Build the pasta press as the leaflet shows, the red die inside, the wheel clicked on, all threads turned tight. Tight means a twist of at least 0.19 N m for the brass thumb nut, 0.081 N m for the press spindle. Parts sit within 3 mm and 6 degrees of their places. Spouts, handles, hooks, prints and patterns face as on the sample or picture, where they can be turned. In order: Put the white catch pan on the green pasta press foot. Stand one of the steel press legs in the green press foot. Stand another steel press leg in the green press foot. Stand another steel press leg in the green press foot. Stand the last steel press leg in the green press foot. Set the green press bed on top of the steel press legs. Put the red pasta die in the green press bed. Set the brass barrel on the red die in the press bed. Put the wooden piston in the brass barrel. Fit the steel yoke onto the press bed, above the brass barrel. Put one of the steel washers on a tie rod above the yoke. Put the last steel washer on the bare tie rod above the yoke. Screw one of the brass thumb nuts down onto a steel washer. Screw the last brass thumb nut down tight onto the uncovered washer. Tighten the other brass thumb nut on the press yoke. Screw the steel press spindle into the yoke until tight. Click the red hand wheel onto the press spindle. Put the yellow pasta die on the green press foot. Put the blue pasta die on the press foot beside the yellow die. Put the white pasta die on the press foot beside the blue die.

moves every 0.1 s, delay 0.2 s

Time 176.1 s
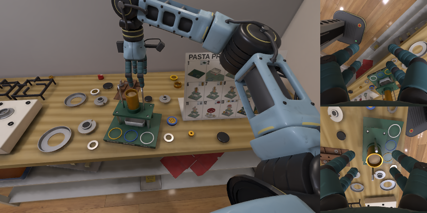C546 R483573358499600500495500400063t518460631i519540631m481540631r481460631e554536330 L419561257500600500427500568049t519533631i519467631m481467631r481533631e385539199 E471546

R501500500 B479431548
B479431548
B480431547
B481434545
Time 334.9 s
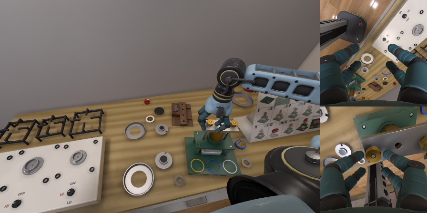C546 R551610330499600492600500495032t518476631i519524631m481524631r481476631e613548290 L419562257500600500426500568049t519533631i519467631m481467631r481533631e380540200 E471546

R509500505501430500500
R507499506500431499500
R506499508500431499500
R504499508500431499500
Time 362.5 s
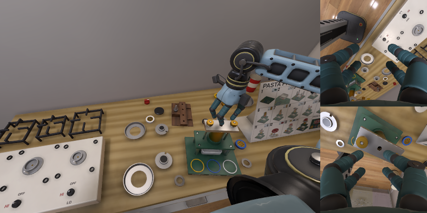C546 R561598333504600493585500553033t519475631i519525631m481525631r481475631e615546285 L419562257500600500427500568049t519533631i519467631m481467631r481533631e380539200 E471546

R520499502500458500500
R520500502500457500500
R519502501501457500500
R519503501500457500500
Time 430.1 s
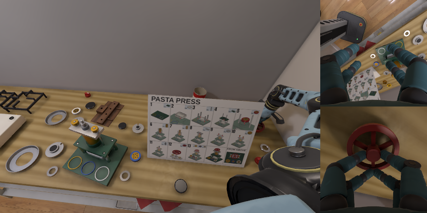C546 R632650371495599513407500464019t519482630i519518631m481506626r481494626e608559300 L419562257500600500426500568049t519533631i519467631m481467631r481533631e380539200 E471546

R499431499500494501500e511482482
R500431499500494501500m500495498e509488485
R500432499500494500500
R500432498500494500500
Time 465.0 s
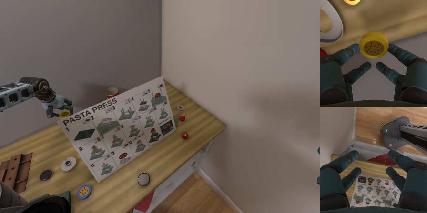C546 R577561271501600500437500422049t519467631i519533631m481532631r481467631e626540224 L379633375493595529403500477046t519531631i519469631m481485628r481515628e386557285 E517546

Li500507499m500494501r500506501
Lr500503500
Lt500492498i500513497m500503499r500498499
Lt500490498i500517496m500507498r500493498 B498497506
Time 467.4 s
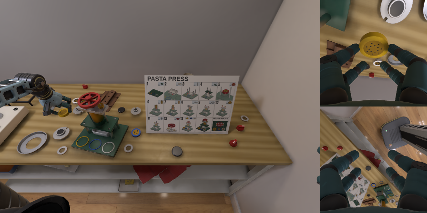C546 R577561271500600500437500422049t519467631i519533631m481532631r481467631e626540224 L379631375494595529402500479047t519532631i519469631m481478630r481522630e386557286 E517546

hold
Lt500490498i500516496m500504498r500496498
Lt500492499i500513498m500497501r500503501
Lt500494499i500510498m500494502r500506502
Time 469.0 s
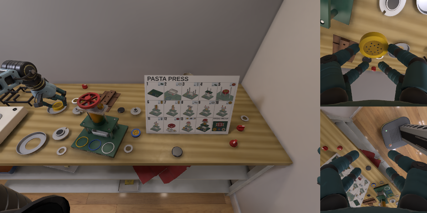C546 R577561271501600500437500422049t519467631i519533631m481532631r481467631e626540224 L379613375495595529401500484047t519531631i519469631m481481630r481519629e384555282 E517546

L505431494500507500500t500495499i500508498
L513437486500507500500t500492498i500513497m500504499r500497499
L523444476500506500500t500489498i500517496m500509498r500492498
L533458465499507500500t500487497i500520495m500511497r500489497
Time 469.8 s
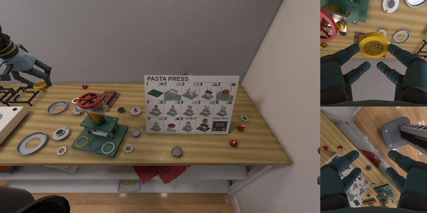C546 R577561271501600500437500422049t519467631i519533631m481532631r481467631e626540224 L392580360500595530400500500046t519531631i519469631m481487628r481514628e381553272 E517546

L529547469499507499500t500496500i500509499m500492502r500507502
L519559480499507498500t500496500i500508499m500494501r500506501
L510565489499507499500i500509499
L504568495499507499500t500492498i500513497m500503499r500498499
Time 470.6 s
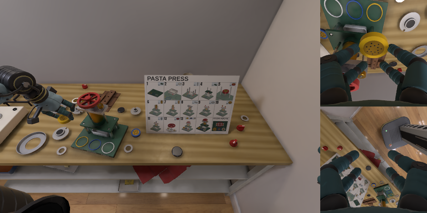C546 R577561271500600500437500422049t519467631i519533631m481532631r481467631e626540224 L404616348505596529401500516046t519531631i519469631m481483628r481517629e378555260 E517546

L500566498500507500500t500493499i500513498m500496502r500504502e503501519
L500560497500506500500t500494499i500510498m500494502r500507502
L500551497500505500500t500495499i500509498m500493502r500507502
L500536498t500496499i500508498m500494501r500506501
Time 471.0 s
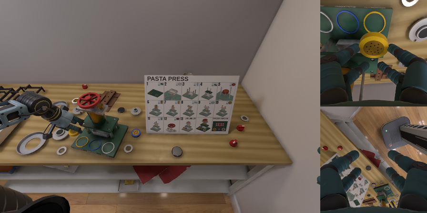C546 R577561271500600500437500422049t519467631i519533631m481532631r481467631e626540224 L404640348508596528403501524046t519531631i519469631m481482629r481518629e379556266 E517546

L500519498t500495500m500497501r500503501
Lt500491499i500514497m500504499r500496499
Lt500487498i500519496m500510497r500490497
Lt500486497i500522495m500512496r500488496
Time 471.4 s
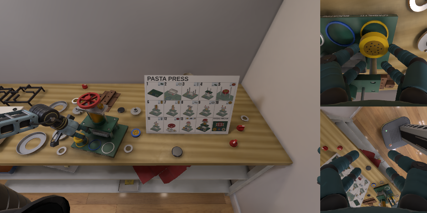C546 R577561271500600500437500422049t519467631i519533631m481532631r481467631e626540223 L404649348508596528404501527046t519532631i519469631m481478630r481522630e380557270 E517546

Lt500489497i500518496m500505498r500495498
L500505499501501501500t500492498i500513497m500497501r500503501
L500513499502502501500t500494499i500511498m500492503r500508503
L500517498503503501500t500495500i500509499m500491503r500509503
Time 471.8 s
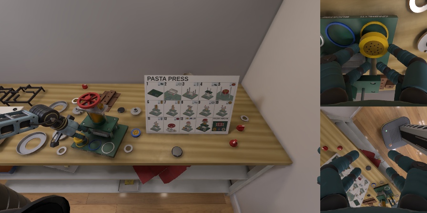C546 R577561271500600500437500422049t519467631i519533631m481532631r481467631e626540224 L404649348508596528404500527046t519531631i519469631m481486627r481514627e380557270 E517546

L500515498i500508499m500493502r500507502
L500511498r500504501
L500508499t500493499i500512498m500501500r500499500
L501505499t500492499i500514498m500504499r500496499
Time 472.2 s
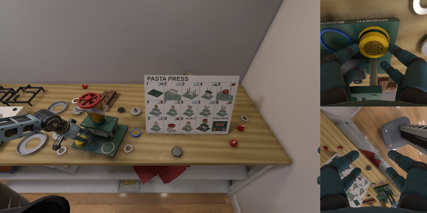C546 R577561271500600500437500422049t519467631i519533631m481532631r481467631e626540224 L404655348508595530404499529047t519532632i519469631m481478630r481522630e381557272 E517546

Lt500491498i500515497m500505498r500495498
Li500514497
L500500499t500492499i500512498m500499500r500500499
Lt500494499i500510498m500497501r500503501
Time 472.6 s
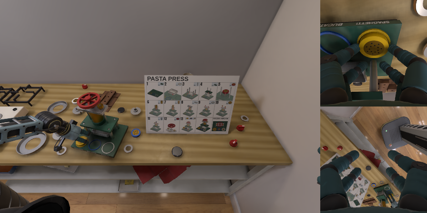C546 R577561271500600500437500422049t519467631i519533631m481532631r481467631e626540224 L404656348508595530404499529046t519531631i519469631m481482629r481518629e381557273 E517546

Li500509498
Lt500497499i500505499m500499500r500501500
Lt500501500i500500501m500502499r500498499
Lt500502500i500498500m500500499r500500499
Lt500504500i500496500m500497500r500503500
Lt500509500i500490500m500485502r500515502
Li500489500m500484502r500516502
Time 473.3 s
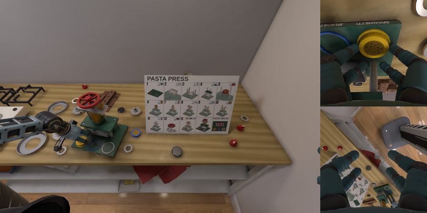C546 R577561271500600500437500422049t519467631i519533631m481532631r481467631e626540224 L404656348508595530404499529051t519534631i519467631m481480629r481520629e381557273 E517546

Lt500502500i500493500m500487502r500514502
Li500498500m500492501
Lm500496500r500504500
hold
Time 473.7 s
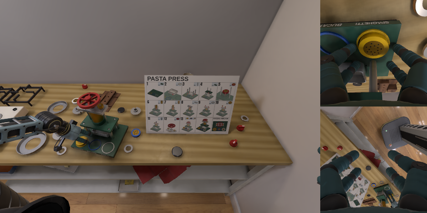C546 R577561271501600500437500422049t519467631i519533631m481532631r481467631e626540224 L404656348508595530404499529062t519540631i519462631m481464631r481536631e381557273 E517546

Lt500499500i500499499
Li500498499m500499500r500501500
hold
Lt500499500i500500499m500501500r500499500
L501489499500501500500t500496500i500506500m500506500r500494500
L501473498499502500500t500486498i500522497m500522496r500478496
L503455497498505501500t500475494i500537490m500537489r500463489
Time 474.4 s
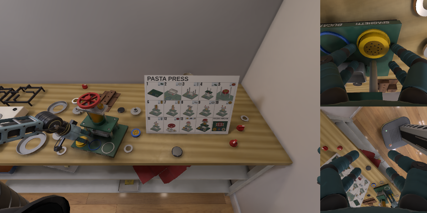C546 R577561271500600500437500422049t519467631i519533631m481532631r481467631e626540224 L404656348508595530405499530058t519537631i519463630m481464631r481536631e381557273 E517546

L505442496497509501500t500502500i500496501m500496500r500504500
L509436493496512501500r500516503e496499476
L514434490496513501500e496500479
L522438484496514502500e498502483
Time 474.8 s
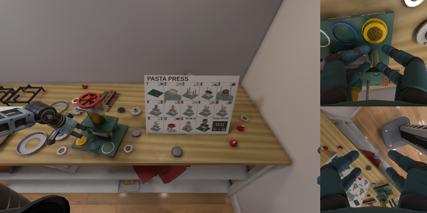C546 R577561271501600500437500422049t519467631i519533631m481532631r481467631e626540224 L405638347509596527407499538039t519530630i519475630m481475630r481525630e379556265 E517546

L530444478496514502500
L539455472496514502500i500499500r500502500
L546469466495514502500
L554483465495514502500
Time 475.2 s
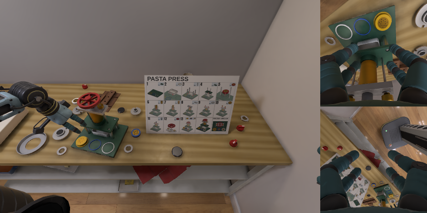C546 R577562271500600500437500422049t519467631i519533631m481532631r481467631e626540224 L414619340511597521415498552053t519535631i519465631m481466631r481534631e378556259 E517546

L559492467495514502500
L563497479496514502500
L565500493496514503500
L563500512496514503500
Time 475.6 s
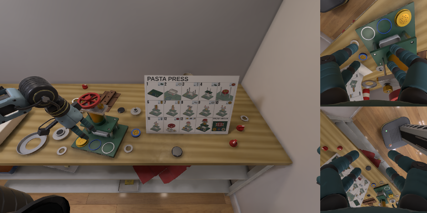C546 R577562271501600500437500422049t519467631i519533631m481532631r481467631e626540224 L433615330510598514424498565053t519535631i519465631m481466631r481535631e379555264 E517546

L557500530496514503500
L550503543497514502500
L544507550497514502500e541498566
L537518549498514502500e544499558
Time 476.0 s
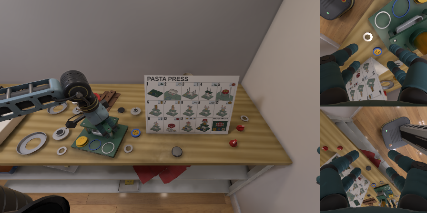C546 R577562271501600500437500422049t519467631i519533631m481532631r481467631e626540224 L453615337508599508436499577053t519535631i519465631m481466631r481535631e387555288 E517546

L532530546498514503500
L525545537499514504500
L519555529499514504500
L512561520499513503500
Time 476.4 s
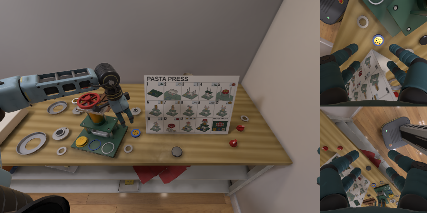C546 R577561271501600500437500422049t519467631i519533631m481532631r481467631e626540223 L465624353505600502450500587053t519535631i519465631m481466631r481535631e403555305 E517546

L507564513500513503500
L503559507500511503500
L501551503500509503500
L500536501501506502500
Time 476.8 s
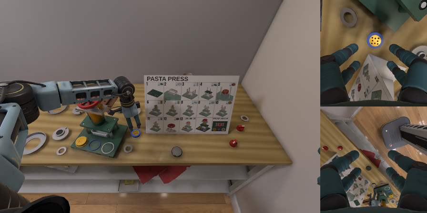C546 R577561271501600500437500422049t519467631i519533631m481532631r481467631e626540223 L469645359501600500464501593053t519535631i519465631m481466631r481535631e414563312 E517546

L499520500
L499507499501501500500
hold
hold
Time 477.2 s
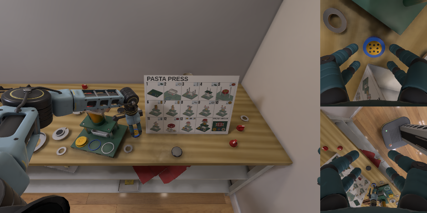C546 R577561271500600500437500422049t519467631i519533631m481532631r481467631e625540223 L469655359499600500469500595053t519535631i519465631m481466631r481535631e417567313 E517546

hold
hold
L499500500
L498500500
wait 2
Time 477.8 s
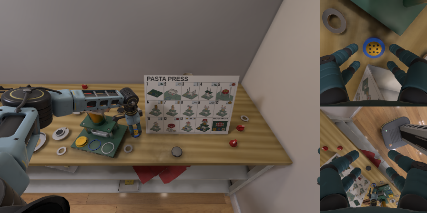C546 R577561271500600500437500422049t519467631i519533631m481532631r481467631e626540223 L469655359499600500469500595053t519535631i519465631m481466631r481535631e417567313 E517546

hold
L499507498
L499514498500501499500
L499519498
L499518498
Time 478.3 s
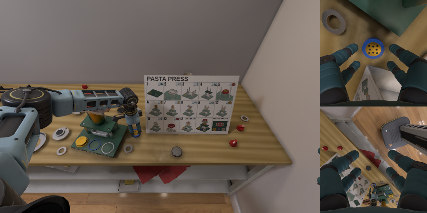C546 R577561271500600500437500422049t519467631i519533631m481532631r481467631e626540223 L469656359500600500469500595053t519535631i519465631m481466631r481535631e417568313 E517546

L500514499
L500511498
L500506499
hold
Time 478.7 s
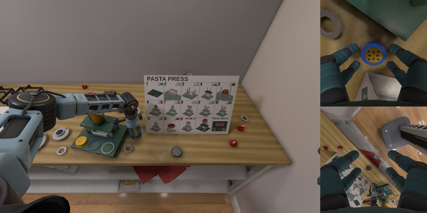C546 R577561271500600500437500422049t519467631i519533631m481532631r481467631e626540223 L468662359500600500470500595053t519535631i519465631m481466631r481535631e419571313 E517546

hold
Lt500495500i500505500m500505500r500495500
hold
Lt500495500i500505500r500495500
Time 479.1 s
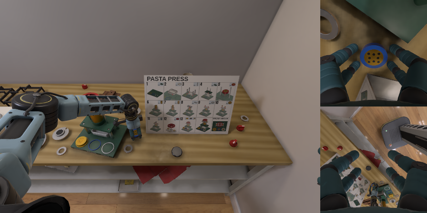C546 R577561271500600500437500422049t519467631i519533631m481532631r481467631e626540223 L469663359500600500470500595052t519534631i519466631m481466631r481534631e419571313 E517546

Lt500495500i500505500m500505500r500495500
Lt500495500i500505500r500495500
Li500504500m500504500
Lt500493498i500512497m500511498r500488497
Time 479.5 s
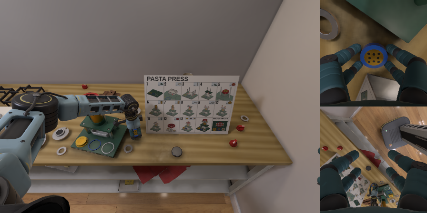C546 R577561271500600500437500422049t519467631i519533631m481532631r481467631e626540223 L469663359500600500470500595039t519527631i519472631m481472631r481528631e419571313 E517546

Lt500487496i500521493m500521494r500479494
Lt500487496i500520493r500480493
Lt500490497i500517495m500517495r500483495
Lt500492498i500514496m500514496r500485496
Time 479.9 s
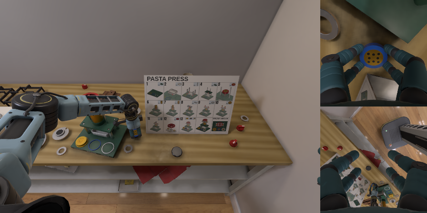C546 R577561271500600500437500422049t519467631i519533631m481532631r481467631e626540223 L468663359500600500470500595032t519524630i519476630m481475631r481525631e419571313 E517546

Lt500493499i500512497m500513497r500487497
Lt500494499i500511497m500512497r500488497
Lt500494499i500510497m500511497r500489497
L499498499t500495499i500508498m500509498r500490498
L499491499500499500500t500496499m500508498r500491498
L499481497500498500500e494488500
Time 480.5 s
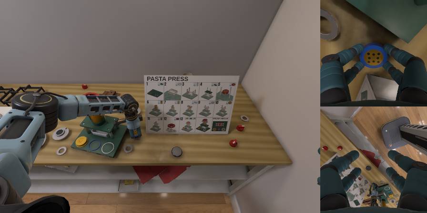C546 R577561271500600500437500422049t519467631i519533631m481532631r481467631e626540223 L469663359500600500470500595033t519524630i519476631m481475631r481525631e419571313 E517546

L498469490501493500500i500507498
L495462480501488499500
L491462465500482499500t499495499i500509498m500509498r500490497
L487468452500479498500t499494499i500511498m500511497r500488497
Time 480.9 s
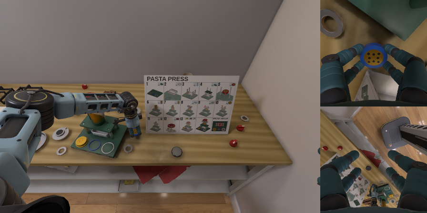C546 R577562271500600500437500422049t519467631i519533631m481532631r481467631e625540223 L468657357500600501465499594033t519525630i519475631m481474631r481526631e414566312 E517546

L484478441500477498500t500492498i500512497m500513496r500486496
L481487437500476498500
L473492440500476499500t500493498i500511497m500512497r500488497
L464495447500476499500t499494499i500510497m500511497
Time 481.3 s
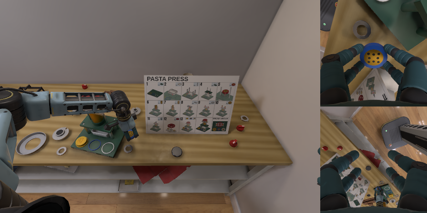C546 R577562271500600500437500422049t519467631i519533631m481532631r481467631e626540223 L464647341502600502444499583033t519524630i519476631m481475631r481525631e400562302 E517546

L452496466500476499500m500510497r500489497
L443496486500476499500
L439497507501476499500t500495499i500509498
L439498520501477499500m500510498r500490498
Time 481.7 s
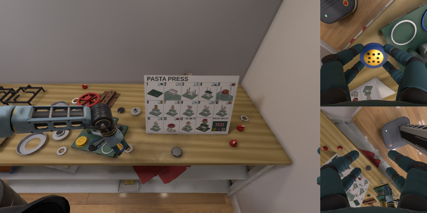C546 R577562271500600500437500422049t519467631i519533631m481532631r481467631e626540223 L451645326503600504423500563033t518524631i519476631m481474631r481525631e387559287 E517546

L442501528501477500500i500508498
L446506529501478500500m500509498
L457514524501482500500
L469519517501486500500r500491497
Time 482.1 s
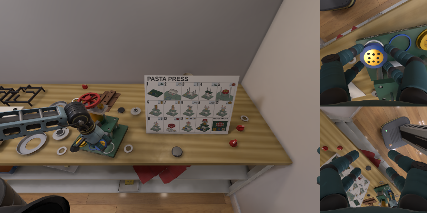C546 R577561271500600500437500422049t519467631i519533631m481532631r481467631e626540224 L430645333503600506408501540033t519525631i519475631m481474631r481526631e383557278 E517546

L483516508t500496499i500507498
L493508503m500508498
L499502500501499501500i500508498m500509498
Lt500494498i500510497m500510497r500489497
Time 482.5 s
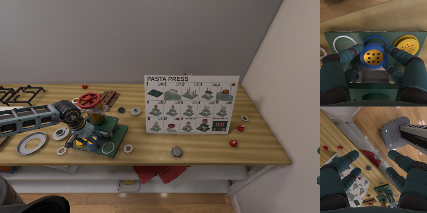C546 R577561271500600500437500422049t519467631i519533631m481532631r481467631e626540223 L420650339503600507403501525033t519525631i519475631m481474631r481526631e383558279 E517546

Lm500511497r500488497
Li500511497m500512497
Lt499492498i500513496m500514496r500485496
Li500514496m500515496r500484496
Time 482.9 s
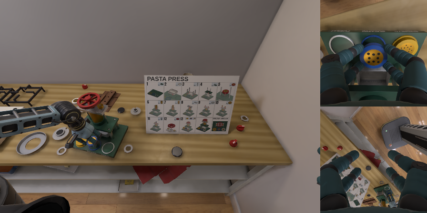C546 R577561271500600500437500422049t519467631i519533631m481532631r481467631e626540223 L420651339502600507403500524033t519524630i519476631m481475631r481525630e383558279 E517546

hold
L501499498
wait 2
Lt500492498i500513497r500486496
hold
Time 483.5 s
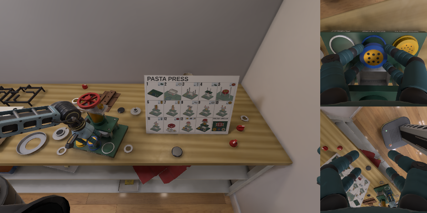C546 R577561271500600500437500422049t519467631i519533631m481532631r481467631e626540223 L420651339502600507403500524032t519524630i519476631m481475631r481525631e383558279 E517546

hold
L500508499
L500516499t500493498i500512496m500513496r500487496
L500518500
L499513500
L500508500
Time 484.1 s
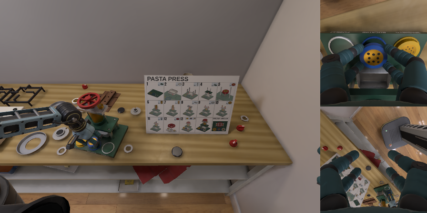C546 R577561271500600500437500422049t519467631i519533631m481532631r481467631e626540224 L420654339502600507403500524032t519524630i519476631m481475630r481525631e384559281 E517546

L500505499
L501503498i501513497m501514496r501485496
hold
hold
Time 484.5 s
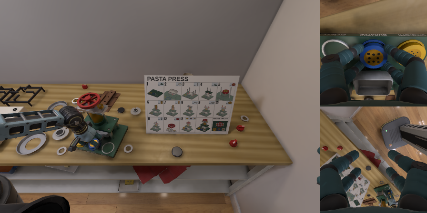C546 R577561271500600500437500422049t519467631i519533631m481532631r481467631e626540223 L420657339502600507403500524032t519524630i519476630m481475630r481525631e385559282 E517546

L500500499
hold
Lt500494499i500510498m500511497r500489497
Lt500498499i500503499m500504499r500496499
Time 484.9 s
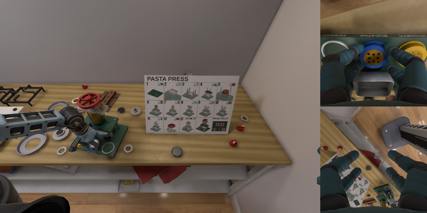C546 R577561271500600500437500422049t519467631i519533631m481532631r481467631e626540223 L420658339502600507403500524034t519525630i519475631m481474630r481526631e385559282 E517546

Lt500501500i500499500m500499500r500501500
Lt500503500i500497500m500497500r500503500
Lt500505500i500495500m500495500r500505500
Lt500508500i500491500m500492500r500508500
Li500493500m500494500
Lt500504501r500503500
hold
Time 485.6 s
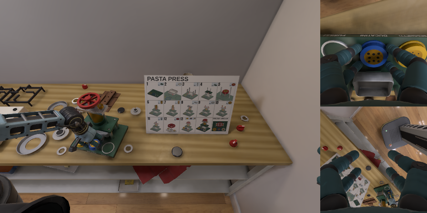C546 R577561271500600500437500422049t519467631i519533631m481532631r481467631e626540223 L420658339502600507403500524047t519531630i519469631m481468631r481532631e385559282 E517546

hold
L500485499500499499500
L500469499t500501500i500499500r500501500
L500451499500498500500
L501442499500498500500
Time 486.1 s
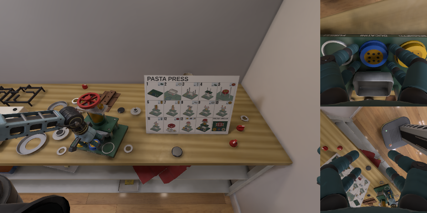C546 R577562271500600500437500422049t519467631i519533631m481532631r481467631e626540223 L420655339502600507403501524052t519534631i519466631m481466631r481534631e384558280 E517546

L501437498500497500500e493493479
L500436499500496500500e495495481
L500435499500496500500e495497484
L500435499499496500500e497498489
